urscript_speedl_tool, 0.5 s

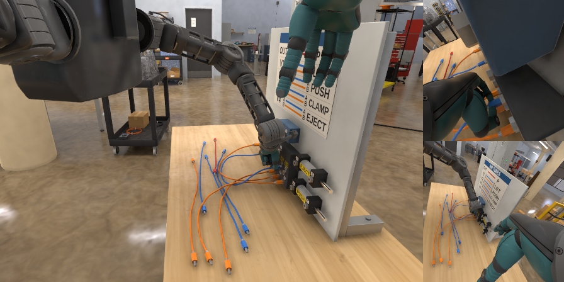R 124 62 367, -15 98 11, 60 0 80, 96, tips 15 -12 123, 21 106 124, 4 106 125, -13 107 122. L 255 512 921, 24 96 -14, 12 -17 -98, 0, tips 16 -36 105, 19 -58 107, 6 -45 63, -10 -43 56. Base. Camera 575, 0 38 92, 100 0 0

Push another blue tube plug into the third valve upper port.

speedl(in_tool([0.000, 0.000, 0.000, 0.00, 0.00, 0.00]), a=5) # right
rq_move(0) # right
set_thumb([0.000, 0.000, 0.000]) # right
set_index([0.000, 0.000, 0.000]) # right
set_middle([0.000, 0.000, 0.000]) # right
set_ring([0.000, 0.000, 0.000]) # right
speedl(in_tool([-0.002, -0.001, -0.001, 0.00, 0.00, 0.00]), a=5) # left
rq_move(234) # left
set_thumb([-0.010, 0.048, 0.026]) # left
set_index([-0.008, -0.048, 0.024]) # left
set_middle([0.000, 0.000, 0.000]) # left
set_ring([0.000, 0.000, 0.000]) # left
set_base([0.000, 0.000, 0.000])
